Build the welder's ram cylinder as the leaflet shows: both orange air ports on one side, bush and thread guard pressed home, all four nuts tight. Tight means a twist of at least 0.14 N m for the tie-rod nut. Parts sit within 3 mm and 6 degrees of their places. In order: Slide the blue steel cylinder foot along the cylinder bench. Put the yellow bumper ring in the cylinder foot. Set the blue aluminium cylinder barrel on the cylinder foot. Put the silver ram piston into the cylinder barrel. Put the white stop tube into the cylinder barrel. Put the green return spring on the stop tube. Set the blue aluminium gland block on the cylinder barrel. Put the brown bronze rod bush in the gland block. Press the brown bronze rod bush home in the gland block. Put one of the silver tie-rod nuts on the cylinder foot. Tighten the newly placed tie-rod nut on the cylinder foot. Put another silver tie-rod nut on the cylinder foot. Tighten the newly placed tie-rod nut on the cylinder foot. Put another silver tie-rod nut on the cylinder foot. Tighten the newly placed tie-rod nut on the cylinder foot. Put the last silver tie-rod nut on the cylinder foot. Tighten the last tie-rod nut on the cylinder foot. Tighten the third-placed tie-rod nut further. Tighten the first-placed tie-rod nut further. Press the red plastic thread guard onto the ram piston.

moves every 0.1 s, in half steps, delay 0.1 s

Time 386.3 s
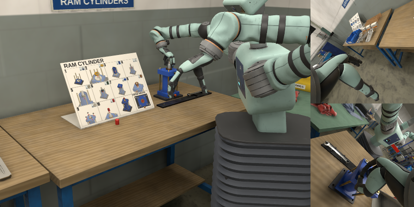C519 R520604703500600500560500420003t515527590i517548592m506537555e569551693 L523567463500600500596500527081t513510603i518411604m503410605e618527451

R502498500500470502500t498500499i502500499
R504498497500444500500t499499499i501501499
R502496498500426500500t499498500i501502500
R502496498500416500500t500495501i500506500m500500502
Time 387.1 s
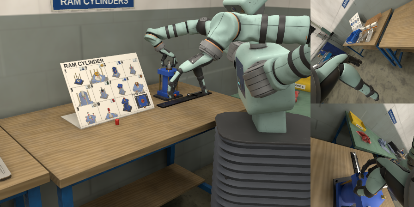C519 R520605703499600500600501503012t514522590i517557592m506536561e567543690 L523567463500600500596500527081t513510603i518411604m503410605e618527452

R502498500500462500500i499499500
R502498500500488500500m500500501
Ri499500500
hold
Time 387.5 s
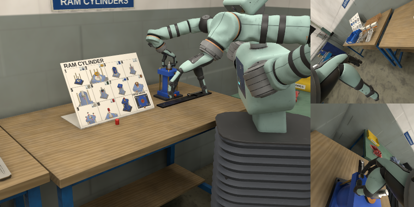C519 R520605703500600500596501527011t514522591i515556592m506537562e568542690 L523567463500600500596500527081t513510603i518411604m503410605e618527451

R502496500500498500500t501503500i500497500
R502496500500486500500t501505500i500495500
R504496499500478500500i500495500
R504496499500486500500i500496500
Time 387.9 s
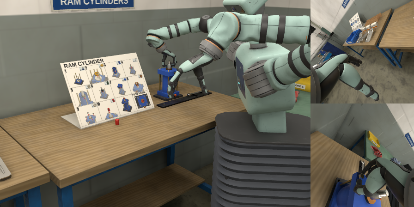C519 R520605703500600500594500534007t515525591i515553592m506536562e569542690 L523567463500600500596500527081t513510603i518411604m503410605e618527451

R502498500500500500500
R500498498500532500500t500499499i501498499
R500498498500562500500t501506496i502492495m500500498
R502498500500582500500t501513493i503486491m500500497
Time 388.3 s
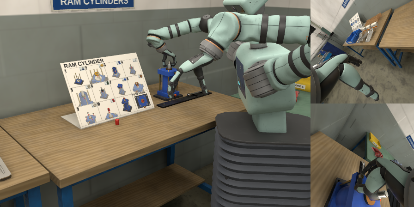C519 R520605703500600500598500521004t515527590i515551592m506536562e567543690 L523567463500600500596500527081t513510603i518411604m503410605e618527451

R500496500500590500500t502514492i503485491
R500496500500594500500i502486493m500500497
R500496498500594500500t502511495i502488494m500500497
R502496500500586500500t501507497i502491496
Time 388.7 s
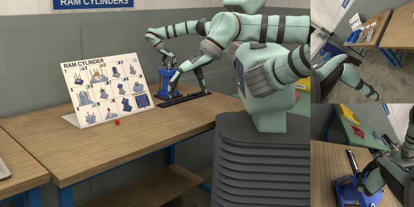C519 R520605703500600500589500454001t515529589i516548591m506537559e566549691 L523567463500600500596500527081t513510603i518411604m503410605e618527451

R502496500500572500500t500504499i500494498m500500497
R502496500500544500500t501503499i499496498
Rt501499500i498499500m500500497
Rt501499500i499500500m500501499
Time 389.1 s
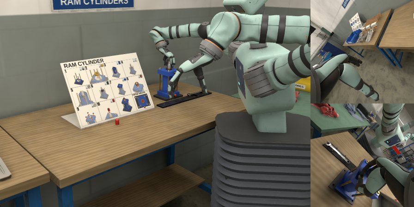C519 R520605703501600500560500420002t514528590i516549592m506537555e569551693 L523567463500600500596500527081t513510603i518411604m503410605e618527451

Rm500500502
Rm500500504
Rt500502500i500498499
Rt501503499i501497498m500500501
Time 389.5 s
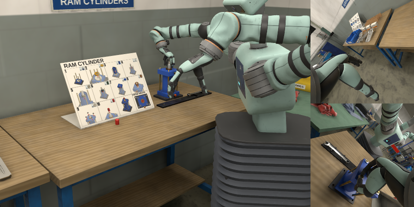C519 R520605703500600500560500420004t515526590i515550592m506537557e569551693 L523567463500600500596500527081t513510603i518411604m503410605e618527451

R500498498i501496498m500500499
Rm500500498
Rt500504498i500495498m500500497
Rt500505498i501495498
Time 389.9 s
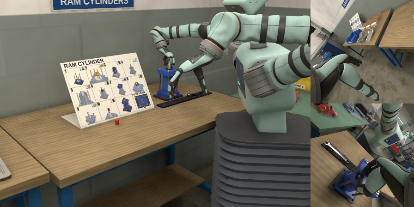C519 R520605703500600500560500420003t515527590i515549591m506537556e569551693 L523567463500600500596500527081t513510603i518411604m503410605e618527451

Rm500500498
Rt500502499i500497499m500500499
Rt500499500i499500500m500500501
R502498500500484502500i499501500
R502498500500456502500t500498500i500502500
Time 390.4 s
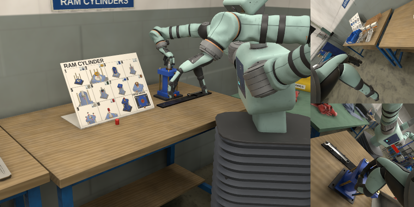C519 R520605703500600500562500421004t515527590i515550592m506537555e568551693 L523567463500600500596500527081t513510603i518411604m503410605e618527451

R502498498502432500500t500497500i500502499
R504496497502420500500t500496500i500503499
R504496497500414500500i500504499
R504496499500414498500t500499500i500503500
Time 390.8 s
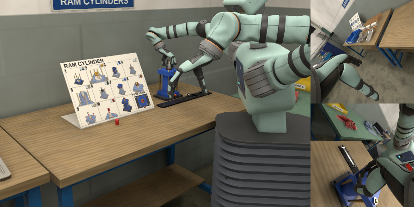C519 R520605703499600500593501463009t515523590i515553591m506537556e565546690 L523567463500600500596500527081t513510603i518411604m503410605e618527451

R504496499500418498500i500503500m500500502
R504496499500426500500m500500504
R504498499500446500500i499501501m500500505
R502498500502474500500
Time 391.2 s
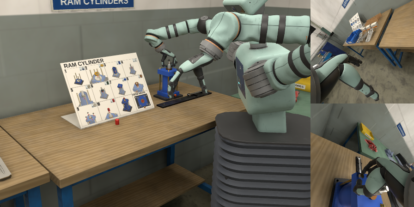C519 R520605703500600500598500522011t515523590i515556591m506537558e568543690 L523567463500600500596500527081t513510603i518411604m503410605e618527452

Rt499500501m499500503
hold
hold
R502496500498508500500t501505500i501495500m500500501
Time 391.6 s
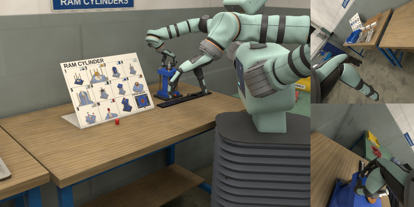C519 R520605703500600500596500528011t514523591i514556592m505537562e568542690 L523567463500600500596500527081t513510603i518411604m503410605e618527451

R502496500498514502500t501505500
Ri501495500
R502498500500508500500t500502500i500497500
R502498500500530500500i500499500
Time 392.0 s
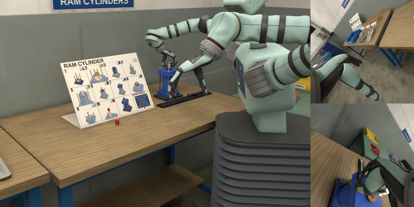C519 R520605703500600499598500521004t515528591i515552592m505536562e567543690 L523567463500600500596500527081t513510603i518411604m503410605e618527451

R502498500500554500500t500501500
R500498500500570500500t500501498i501495497
R500498500500578500500t501508495i502489494m500500498
R502498500500582500500t502513492i503484491m500500497
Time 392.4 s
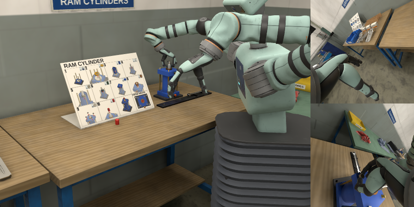C519 R520605703500600500596500471002t515528590i515550591m505536562e565546690 L523567463500600500596500527081t513510603i518411604m503410605e618527451

R502496500500582500500t501510494i502487493
R500496500500574500500t501510496i502489495m500500497
R500496500500564500500t501508497i501491496m500500497
R502496500500538500500t502506497i499492496
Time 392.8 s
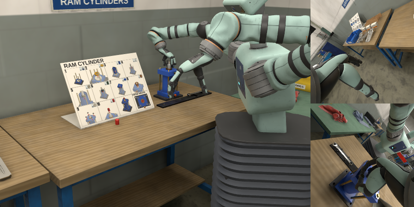C519 R519605703500600500565500424001t513529589i519549591m505537558e568551693 L523567463500600500596500527081t513510603i518411604m503410605e618527451

R502496500500512502500t503505498i498493497m500500497
Rt502503499i499495498
Rt501502499i499496498m500500498
Rt500501500i500497499
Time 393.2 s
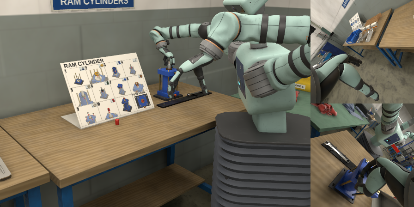C519 R520605703500600500560500420002t515528590i515549592m505537555e569552693 L523567463500600500596500527081t513510603i518411604m503410605e618527451

Ri501499500m500500501
R502498500500494500500t500500499i501500500
R502498500500470500500t500499500i501501500
R502498498500442500500t500498499i500502499
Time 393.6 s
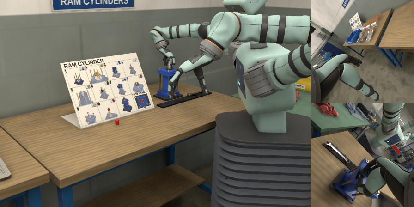C519 R520605703500600500568500427004t515527590i516550592m505537556e568551693 L523567463500600500596500527081t513510603i518411604m503410605e618527451

R504498497500424500500t500497500i500502500
R504496499500416500500t499495501i499506500m500500501
R504496499502414500500t500497501i499506500m500500503
R504498499502416500500t499498500i498505499m500500504
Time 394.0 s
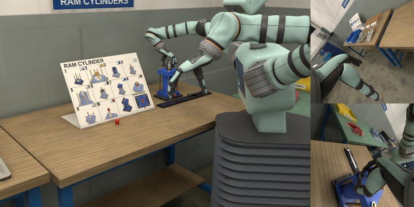C519 R520605703499600500598501480010t515523591i515555592m505536557e565546690 L523567463500600500596500527081t513510603i518411604m503410605e618527452

R504498499500422500500i499502500m500500504
R504496499500434500500m500500503
R502496500500462500500i500499500m500500502
R502496500500488500500
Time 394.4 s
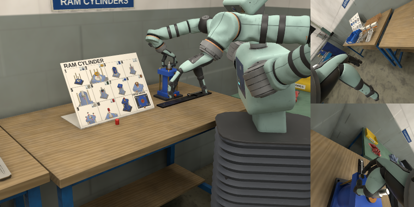C519 R520605703500600500596500527012t514523590i514557592m505536561e568543690 L523567463500600500596500527081t513510603i518411604m503410605e618527452

R502498500500498500500m500500501
hold
R502496500500502500500t500502500i500497500
R502496500500508500500t501504500i501495500
